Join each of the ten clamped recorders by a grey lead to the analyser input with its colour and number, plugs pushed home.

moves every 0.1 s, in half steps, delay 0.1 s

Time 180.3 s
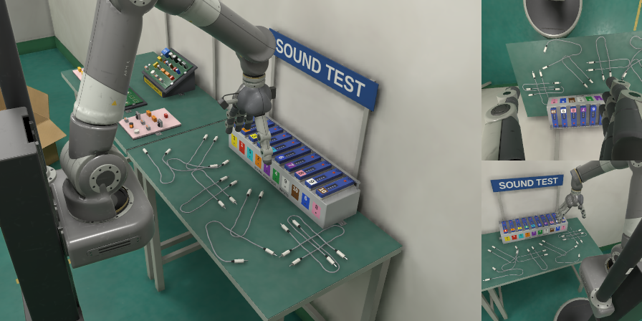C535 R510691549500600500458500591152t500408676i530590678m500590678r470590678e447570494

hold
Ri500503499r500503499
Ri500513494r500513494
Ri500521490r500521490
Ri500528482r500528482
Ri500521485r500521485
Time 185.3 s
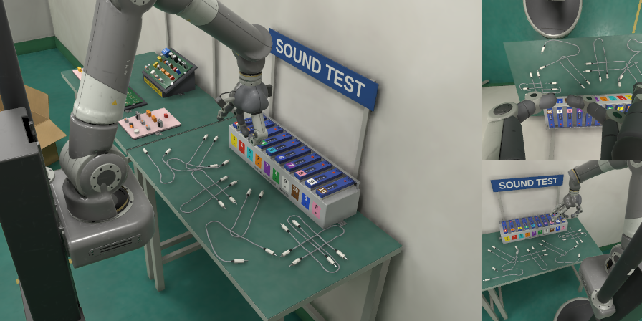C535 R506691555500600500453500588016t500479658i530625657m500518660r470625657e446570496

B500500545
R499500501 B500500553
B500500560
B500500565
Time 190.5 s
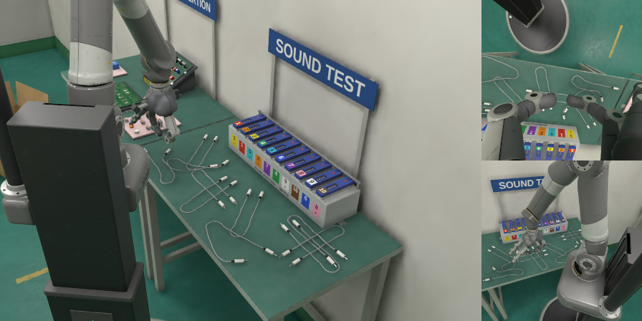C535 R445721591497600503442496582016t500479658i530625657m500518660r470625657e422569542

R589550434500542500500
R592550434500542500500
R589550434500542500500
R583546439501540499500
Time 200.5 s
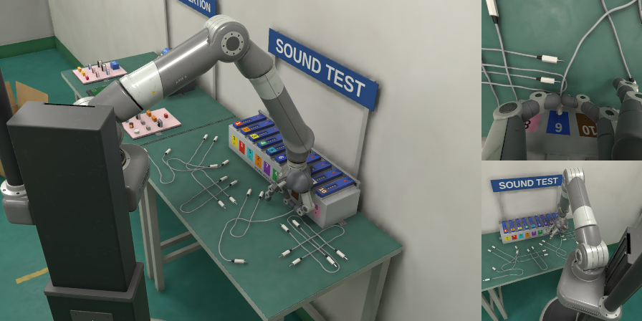C535 R548770571504600504438500579000t500486658i530600673m500508660r470600673e492619554

R511498512500496497500
R515496513
R516494515
R516494515501498499500
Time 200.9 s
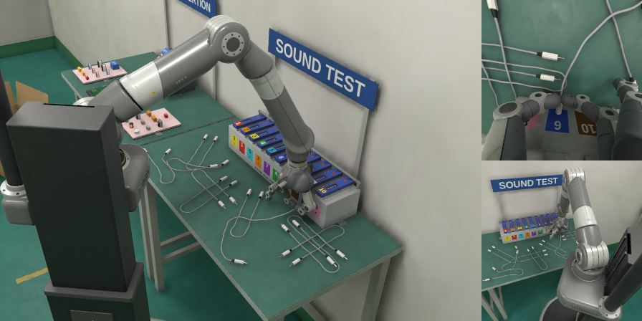C535 R549770572505600504437500578000t500486658i530600673m500508660r470600673e492620554

R512498510
hold
hold
R504498504
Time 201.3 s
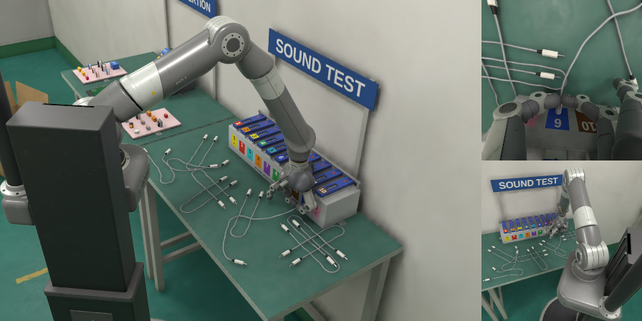C535 R549770572505600504437500578000t500486659i530600673m500508660r470600673e492620554

R499498501
R497498500
R496498498
hold
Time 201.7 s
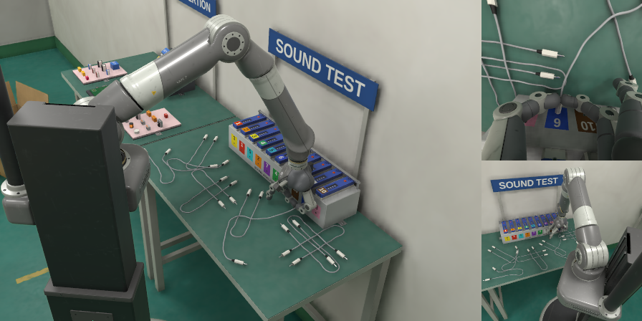C535 R549770572506600505437500577000t500486659i530600673m500508660r470600673e492619554

Ri500501500m500496498r500501500
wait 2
Rt500502499i500499500m500498499r500499500
Rt500499500m500499500
Rt500498500m500502500
Rt500497500m500503500
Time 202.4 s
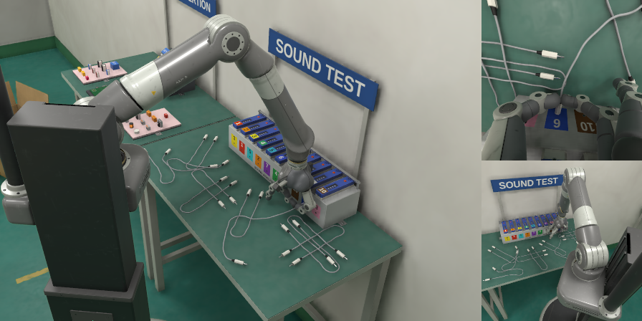C535 R549770572505600504437500577000t500485659i530600673m500508660r470600673e492619554

Rt500495500i500504498m500507500r500504498
Rt500494500i500514492m500510500r500514492
Rt500496499i500518489r500518489
Ri500517489r500517489
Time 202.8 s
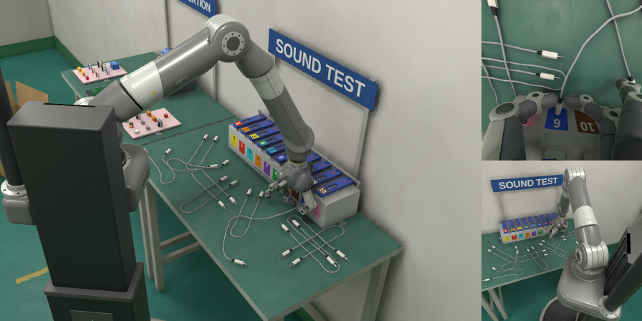C535 R549770572505600504437500577013t500480659i530611667m500517660r470611667e492619554

Ri500511492r500511492
Ri500508494r500508494
hold
hold
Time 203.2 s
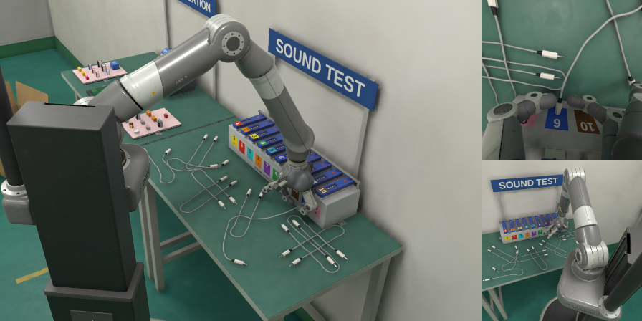C535 R549770572505600505437500577016t500479658i530624657m500519660r470624657e492619554

Ri500501499r500501499
R500498500
R496490498t500492500m500508500
R490476493t500489501m500510500
R482466484500496500500i500502498r500502498
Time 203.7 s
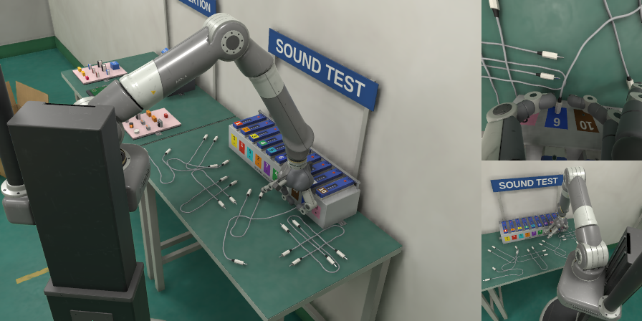C535 R548767571505600505437500577026t500474658i530623659m500524660r470623659e491616553

R470464468499488501500t500494500
R482474460496472504500
R509488459494454508500r500503497
R524506467494452508500i500503497
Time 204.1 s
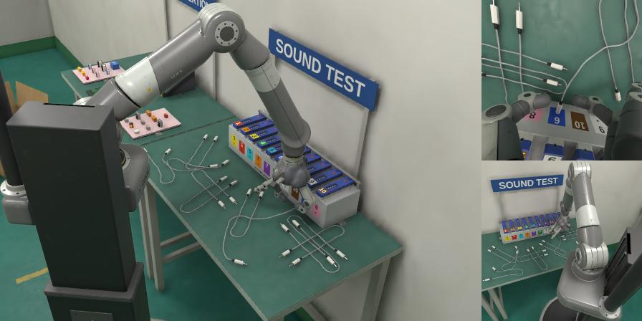C535 R545762563502600503422500562037t500469658i530623659m500529660r470623659e490611546

R521526478496464504500
R510534488497480503500
R503530497
R500520500
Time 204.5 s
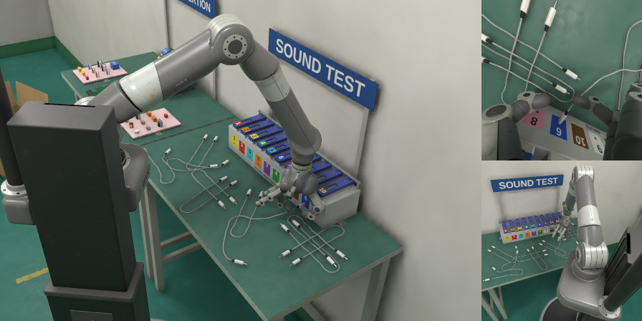C535 R548768560499600501412499547037t500468658i530622659m500529660r470623659e495617544

R500508500
hold
hold
R507516496
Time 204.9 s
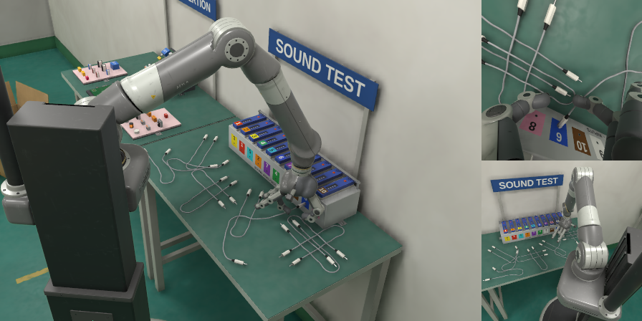C535 R548769560499600501412499547037t500468658i530622659m500529660r470623659e495618544

R512534492
R512542492
R509538495e512532508
R503530497e508524509
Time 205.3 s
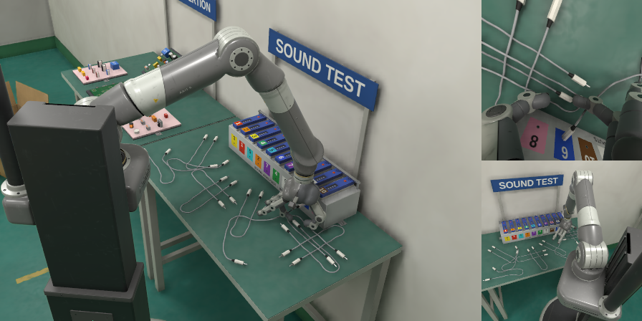C535 R550777558498600501412498547037t500468658i530622659m500529660r470623659e498625544

R500522500
hold
hold
R501504499t500505500i500502498m500497501r500502498
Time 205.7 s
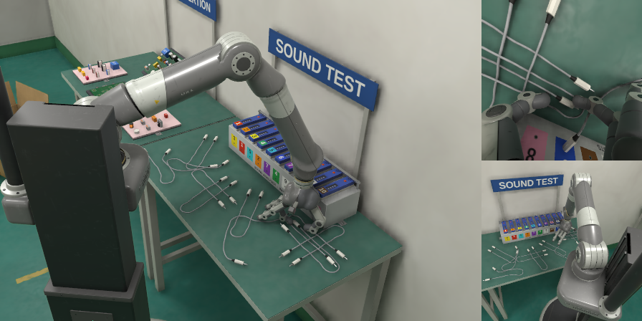C535 R550780559499600501412499547037t500468658i530622659m500529659r470623659e499627544

Rt500506500m500496501
Rm500501501
Rt500504500m500501501
hold
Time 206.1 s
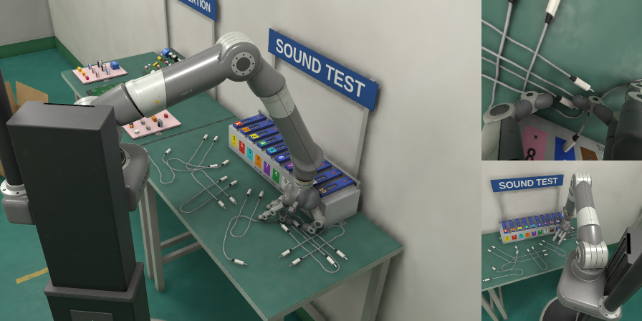C535 R550780559499600501412498547032t500474658i530621660m500529659r470622660e499627544

Rt500502500
Rt500498499m500499500
Rt500500498i500500499m500495499r500500499
Ri500496503r500496503
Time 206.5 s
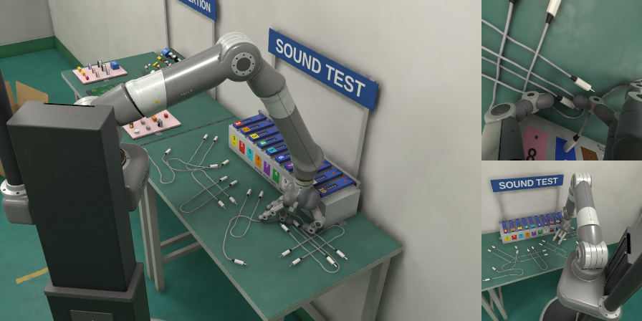C535 R550780559499600501412498547032t500474657i530621660m500529659r470621660e499627544

Rt500501499i500494505r500494505
Rt500501500i500494505r500495504
Ri500494505m500497500r500496503
Rt500501500i500493505
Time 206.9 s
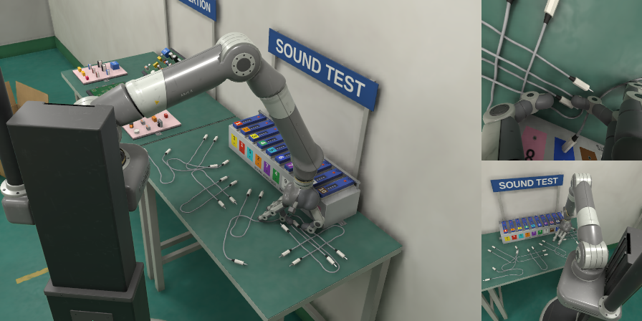C535 R550780559498600501412497547028t500474657i530618663m500526658r470616665e499628544

Rm500497500r500495503
Rt500502500i500493505
Ri500492506r500494504
Rm500497500r500492505
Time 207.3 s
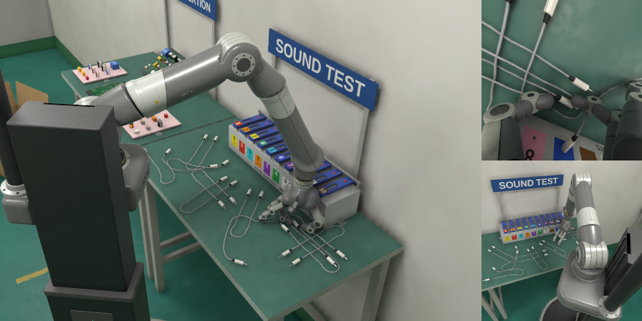C535 R549780559498600501412497547027t500475657i530618663m500525659r470615665e499628544

Rt500502500
Ri500493505r500492505
R507500496m500496499r500492505
Rr500492505
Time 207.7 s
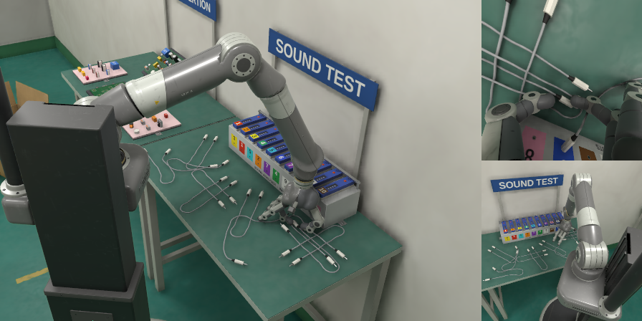C535 R549779559497600501412497547024t500477657i530616664m500524659r470613666e500627544

Rt500502499i500493505r500492505
Rt500502500m500498500r500492505
Ri500492505m500498500
Rt500502500r500492505
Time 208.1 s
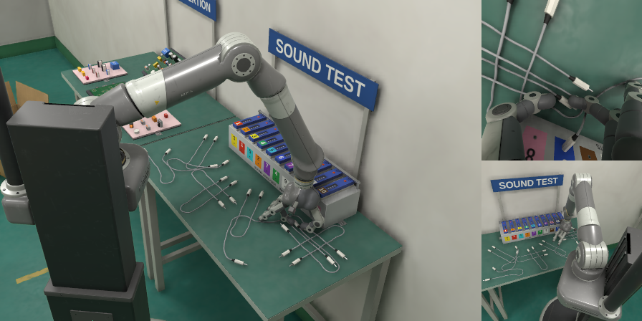C535 R550779559497600501412497547020t500478657i530616664m500521658r470612667e500627544

Rt500502500i500492505m500498500
Rt500502500i500492505m500498500
Rt500502500m500498500
Rt500503499i500492505m500498500
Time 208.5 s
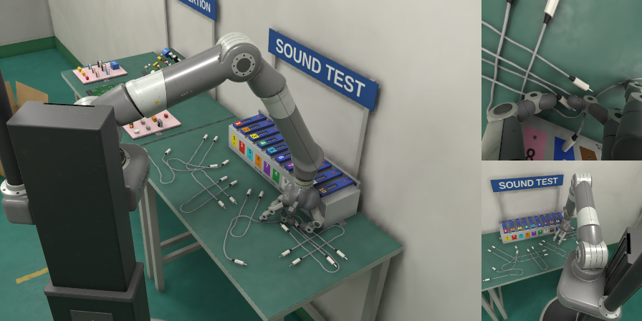C535 R550779559497600501412497547016t500479657i530615665m500519658r470612667e500627544

Rm500498500r500492505
R500500500500500500500m500498500
Rt500502500i500492505
Rt500502500i500492505m500498500r500492505
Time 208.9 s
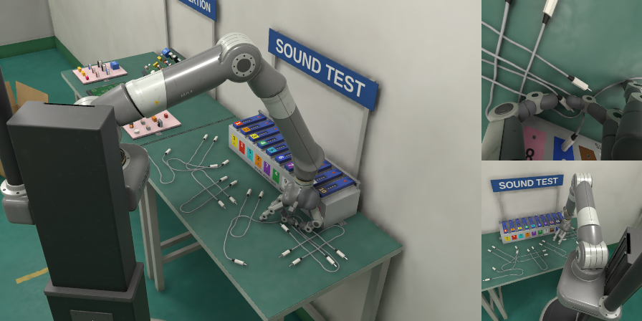C535 R549779559496600502412496547013t500481657i530612666m500517658r470610668e500627543

Rt500502500i500492505r500492505
Rt500502500i500492505m500498500r500492505
Rt500502499i500492505m500498499
R507502496497500494500t500503499i500492505
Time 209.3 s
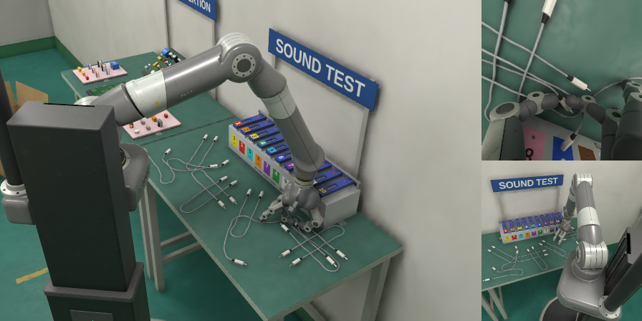C535 R549779559496600502412495547010t500483657i530611667m500516659r470608669e500627543

R512502492495500491500m500498499
R512502492495500491500r500494504
R510504493i500492505m500498500r500493504
Ri500492505r500493504
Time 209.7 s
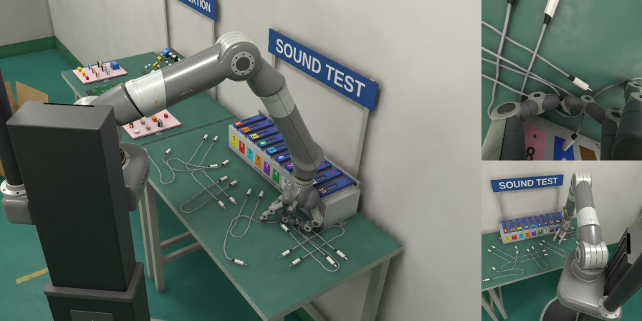C535 R550779559498600501412498547007t500485656i530613666m500515658r470611668e499627544

R509504495m500498500r500493504
Rt500502500i500492505r500492505
hold
Rm500498500
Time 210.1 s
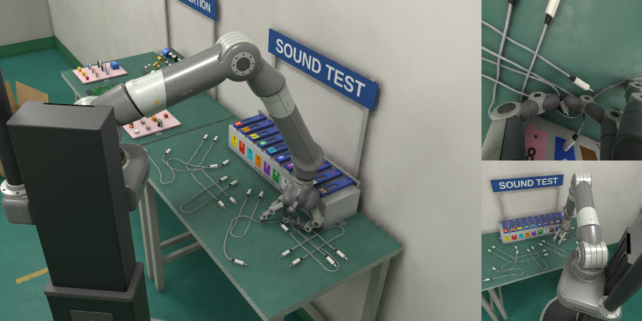C535 R550779559498600501412498547005t500485657i530614665m500514658r470612667e499627544

Rt500502500i500492505r500492505
Rm500497499
hold
Rt500502499
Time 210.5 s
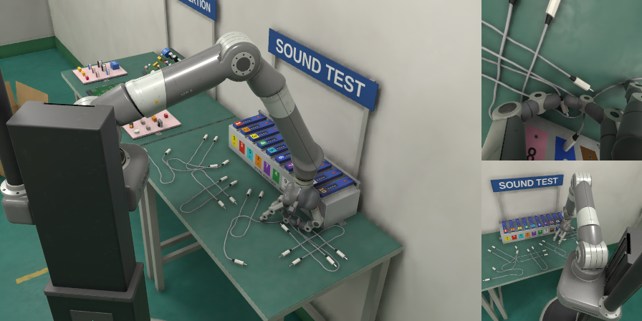C535 R550779559498600501412498548005t500486657i530615665m500514659r470612667e499627544

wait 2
Ri500494504r500494504
Rt500499500i500501500m500499500r500502499
Rt500496501i500508494m500502501r500505496
Rt500495501i500509493m500503501r500506496
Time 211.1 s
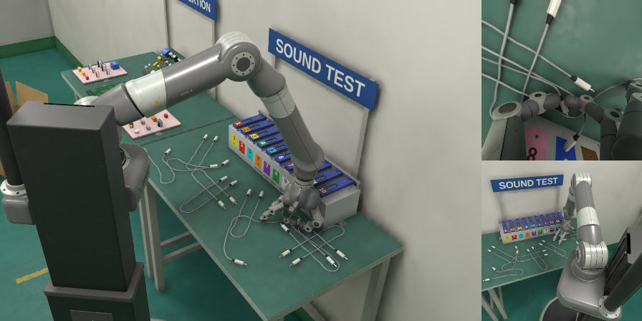C535 R551779558499600501412499548006t500485657i530618663m500514659r470616664e499627544

Ri500508493r500506495
Ri500507494r500508494
Ri500502498m500502501r500508493
Rr500504496
